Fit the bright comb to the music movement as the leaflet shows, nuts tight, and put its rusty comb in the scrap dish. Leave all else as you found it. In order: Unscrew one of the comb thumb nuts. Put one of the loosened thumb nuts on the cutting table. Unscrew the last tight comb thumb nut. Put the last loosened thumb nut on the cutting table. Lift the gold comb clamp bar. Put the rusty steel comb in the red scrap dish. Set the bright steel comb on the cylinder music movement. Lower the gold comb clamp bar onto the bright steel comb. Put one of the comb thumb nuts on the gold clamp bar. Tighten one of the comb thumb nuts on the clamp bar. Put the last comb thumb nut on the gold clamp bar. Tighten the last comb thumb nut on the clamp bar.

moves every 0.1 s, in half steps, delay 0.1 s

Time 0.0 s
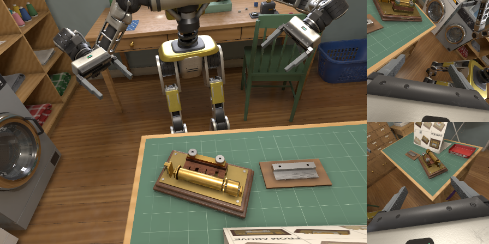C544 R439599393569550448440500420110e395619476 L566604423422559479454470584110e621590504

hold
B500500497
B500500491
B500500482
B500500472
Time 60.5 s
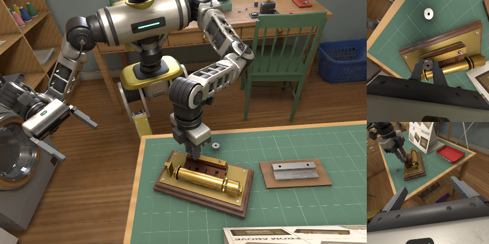C544 R420612349578550462457500410110e360631422 L494633351500600500559500420024e532594410

L500500500498600501500
L500500500500616500500
L500500500500616500500
L500500500500616500500
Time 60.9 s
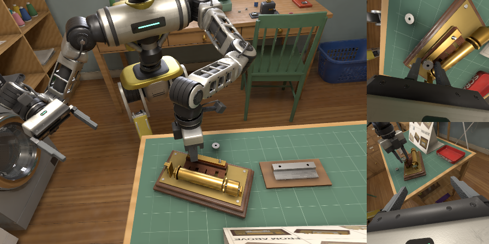C544 R420612349578550462457500410110e360631422 L494633351499600500493500400034e534591410

L500500500499616498500
L500500500499616498500
L500500500500618500500
L500500500500618500500
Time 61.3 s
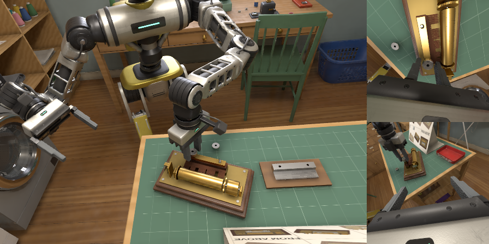C544 R420612349578550462457500410110e360631422 L494633351500600500418500443034e535588409

L500500500500616500500
L500498500500616500500
L502500499500616500500
L500500500500616500500e503498503
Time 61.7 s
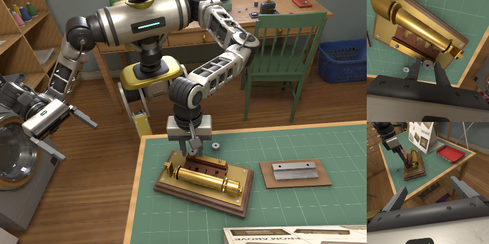C544 R420612349578550462457500410110e360631422 L494633351500600500404500528034e536585409

L500500500498616501500
L500500500500618500500
L499500498500618500500
L497500499500616500500
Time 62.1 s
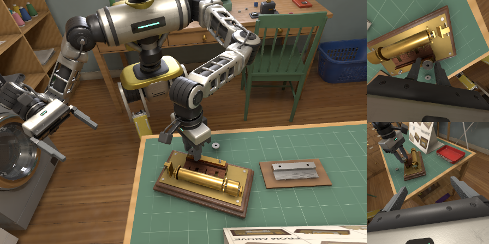C544 R420612349578550462457500410110e361631422 L494633351500600500462500593034e536584409

L500500500500616500500
L500500500500616500500
L500500500500616500500
L500500500500618500500
